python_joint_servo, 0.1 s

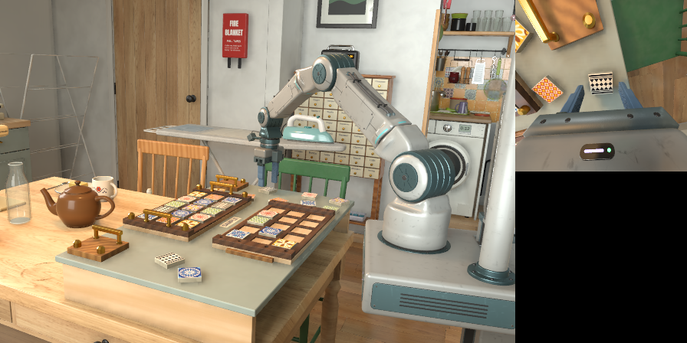R joints 42 50 -5 73 5 57 -22, 505 -443 149, 0 0 -100, -43 -90 0, 64. Torso joints 516. Base. Camera 201 1093 556, 21 -95 -23, -97 -23 4
arm.servo_j([0.731, 0.871, -0.091, 1.282, 0.082, 0.992, -0.390])
arm.gripper.move(0.064)
torso.move(0.516)
base.move(0.000, 0.000, 0.000)

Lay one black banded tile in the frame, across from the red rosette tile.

arm.servo_j([0.732, 0.888, -0.090, 1.284, 0.083, 0.974, -0.392])
